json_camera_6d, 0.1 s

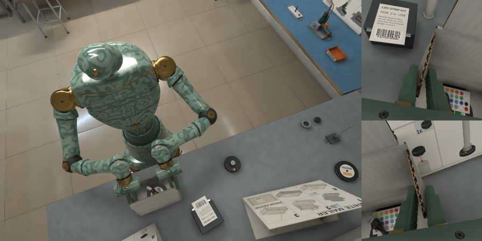R -214 387 1014, 26 93 28, -95 30 -9, 13. L -24 317 1031, 32 90 29, -92 37 -12, 14. Base. Camera 1206, -6 -46 -89
{"right": {"position": [-0.214, 0.387, 1.014], "rotation": [0.167, 0.237, -0.957, -0.951, 0.296, -0.092], "gripper": 0.013}, "left": {"position": [-0.024, 0.317, 1.031], "rotation": [0.217, 0.223, -0.950, -0.922, 0.367, -0.124], "gripper": 0.014}, "base": [0.000, 0.000, 0.000]}

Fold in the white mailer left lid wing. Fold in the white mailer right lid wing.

{"right": {"position": [-0.213, 0.387, 1.014], "rotation": [0.168, 0.238, -0.957, -0.951, 0.295, -0.093], "gripper": 0.013}, "left": {"position": [-0.025, 0.317, 1.031], "rotation": [0.216, 0.224, -0.950, -0.922, 0.367, -0.123], "gripper": 0.013}, "base": [0.000, 0.000, 0.000]}
